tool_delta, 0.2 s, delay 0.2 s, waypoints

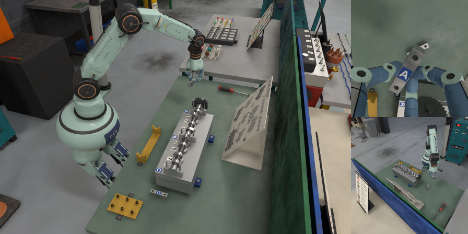R 89 743 1147, -1 100 3, 77 2 -64, 10, tips 0 -20 147, 8 7 143, -5 7 143. Base. Camera 945, -1 66 75, 100 2 0

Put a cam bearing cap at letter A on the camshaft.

R471534473502502531490t500518491i495489494m506486493 B500500500
